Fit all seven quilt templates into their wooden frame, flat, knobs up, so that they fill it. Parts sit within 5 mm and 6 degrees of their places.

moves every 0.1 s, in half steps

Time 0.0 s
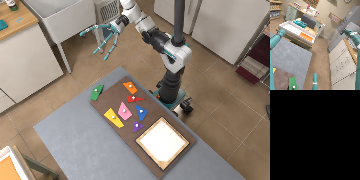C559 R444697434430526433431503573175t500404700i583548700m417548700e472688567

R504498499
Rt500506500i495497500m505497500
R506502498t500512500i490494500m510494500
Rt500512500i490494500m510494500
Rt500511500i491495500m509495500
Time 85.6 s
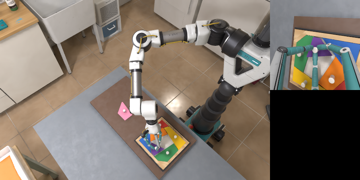C559 R529793331516589457471546584011t500489698i510506699m490506699e509693444

R504508501506496505500
R506512498
R504512499503498503500
R501510496
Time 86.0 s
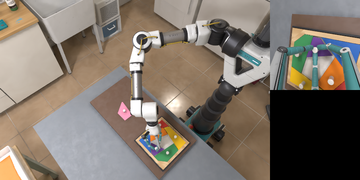C559 R529795331515590459468544584011t500489698i510506699m490506699e509693441

R500504492
R500502492
R501502496t500505499i488496496m512495496
R502500499t500502500i496498499m504498499
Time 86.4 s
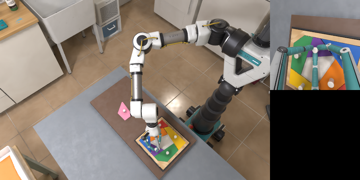C559 R529796330515590459468543584011t500489698i510507699m489507699e509693440

R502498499t500499500i501500500m500500499
Rt500499500i501500500m499500500
Rt500498500i502501500m499501500
Rt500497500i502501500m499501500
Rt500494500i505503500m495503500
Rt500495500i505503500m495503500
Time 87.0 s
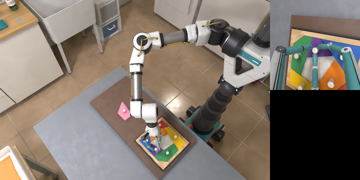C559 R529796330515590459468544584020t500484699i514508700m486509700e509693440

Rt500496501i504502500
R502494501
R501480504
R498460509500504500500t500499500
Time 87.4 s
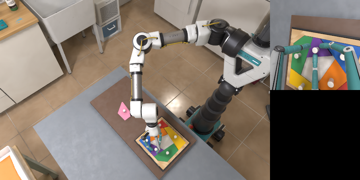C559 R528796330515590459468543584028t500480700i518510700m482511700e509693441

R485442527498516501500
R472434546498530499500
R458448564498540499500
R454470570498544499500
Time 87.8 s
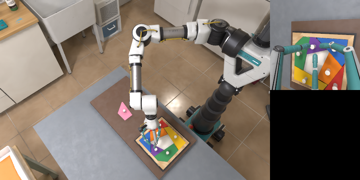C559 R523786337509589456481545587029t500479700i518510700m482511700e508687451

R452488572498544499500e504476576
R454496572498544499500e506480571
R454498570498546501500e508488571
R454498570498546501500e511496572
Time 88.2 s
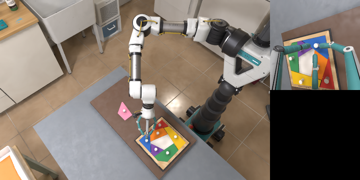C559 R514785349497588453506547588029t500479700i518510700m482511700e509683464

R454498570498546501500e512496569
R452498570498546501500e513494567
R454498570499546502500
R452496570497546503500
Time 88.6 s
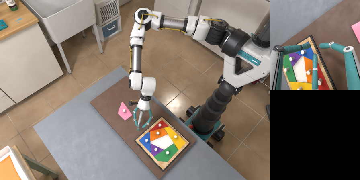C559 R504785362484588455530548582029t500479700i518510700m482511700e512682475

R454498570497546503500
R454498570499546502500
R451498568499546502500
R451498567499546502500
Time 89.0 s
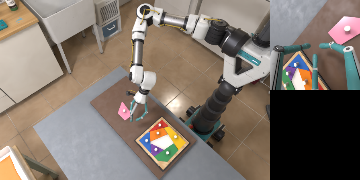C559 R494784375470586459551550570029t500479700i518510700m482511700e515683485

R451500568499546502500e516502541
R453500568499544502500e516502533
R456512563499542502500e512504526
R461522557499540502500e508506519
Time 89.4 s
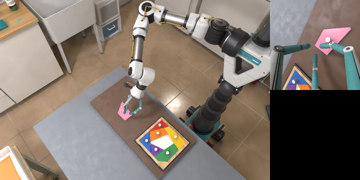C559 R485785387460586468567552553029t500479700i518510700m482511700e518684491

R473528541499530502500
R484524523
R494516508501506502500
R501506502
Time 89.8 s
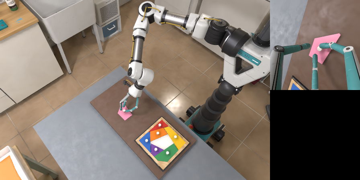C559 R480790393455585473573553544029t500479700i518510700m482511700e518685491

hold
hold
R504510499
R504524499500502500500
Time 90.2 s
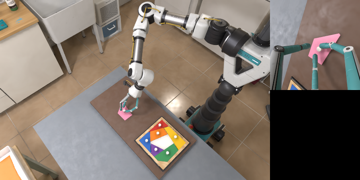C559 R480791393455585473573553544029t500479700i518510700m482511700e518685491

R504532499
R502532501
R504524501
R504516499
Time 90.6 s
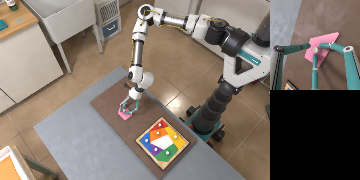C559 R480797393455585473573553543029t500479700i518510700m482511700e517687488

hold
hold
R502498501
Rt500503500i498498500m502498500
Rt500505500i496497500m504497500
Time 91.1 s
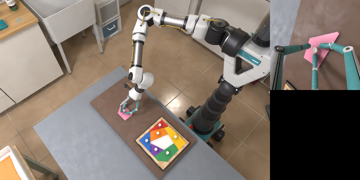C559 R480798393455585473573553543026t500481700i517509700m483510700e516687488

Rt500505500i496497500m505497500
Rt500505500i495498500m505498500
Rt500505500i495498500m505498500
Rt500505500i495498500m505497500
Rt500501500i499500500m501500500
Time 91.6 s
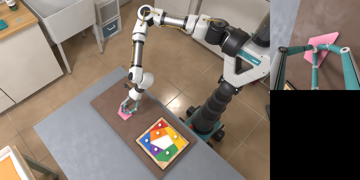C559 R480798393455585473573553543013t500488700i512507700m488507700e516687488

Rt500504498i494497497m506497497
Rt500508497i489493495m511494495
Rt500511496i485491494m515491494
R502496499
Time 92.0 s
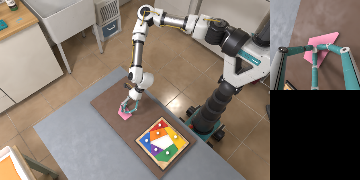C559 R480798393455585473573553543011t500489699i511506699m489506699e516687488

R502488499i486493494
R502480499m514493495
R504468499
R504462501
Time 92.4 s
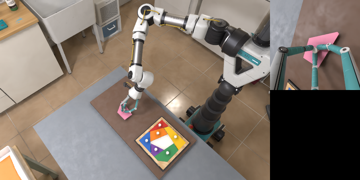C559 R480794393455585473573553543011t500489699i510506699m489506699e517687489

R504462499
R504468499
hold
R504490501
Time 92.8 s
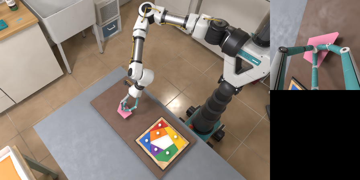C559 R480790393455585473573553543011t500489699i510506699m489506699e518686491

hold
hold
hold
R508482493500496500500t500509497m515493494
R517468487500490500500e504490507
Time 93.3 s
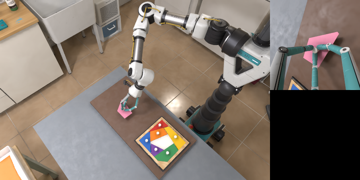C559 R481789393455585473573553544011t500489699i510506699m489506699e518685491

R536460473502478499500e503486510
R553464460501466498500e501486504
R563476450501458498500
R566486447501456498500
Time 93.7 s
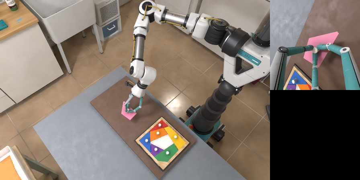C559 R488784387461586466565552556011t500489699i511506699m489506699e518683491

R567494445501454498500i485494495
R567496445501454498500
R567496445501454498500
R567496445501456498500e487494470
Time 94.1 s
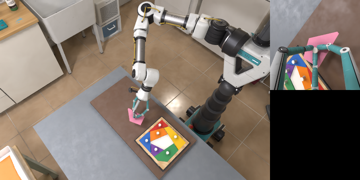C559 R500783376473587458548550572011t500490699i510507699m489506699e516683487

R567498445502456499500e486496467
R567498443500456500500e486496460
R567498445502454499500e486496458
R567496445501454498500e487498456
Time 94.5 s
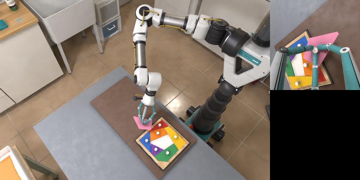C559 R512783366485587454527549583011t500490699i510507699m489506699e513682479

R567498445501454498500e486498454
R567498443501456498500
R567498443502456499500
R569498442502456499500
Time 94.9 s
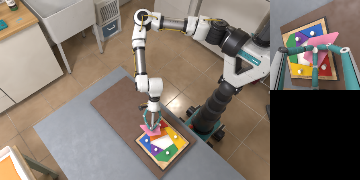C559 R524783356499588453503547588011t500490699i510507699m489506699e510681469

R569500442502454499500
R567508443502456499500
R561528447500460500500e494520431
R554546455500466500500e497528434
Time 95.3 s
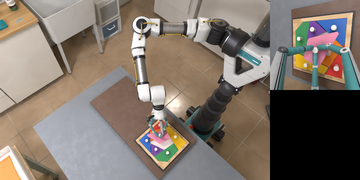C559 R536786346512589456480546587011t500490699i510507699m489506699e509684456

R537548470500476500500e499528454
R521538486t500508497i485493494m516493494e501526475
R509520495e501518496
hold
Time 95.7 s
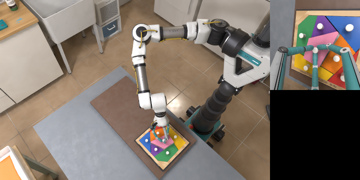C559 R541793342516589457471546584011t500490698i511507699m490507699e508687449

hold
hold
R502502499501502504500
R504508499504506505500
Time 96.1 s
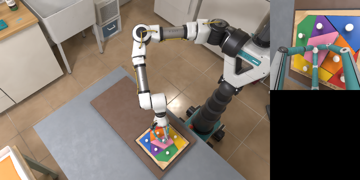C559 R541794342515589457471545584011t500490698i511507699m490507699e508688449

R504510499
R504510499
R504510501
R504508501t500506499i488495496m512495496
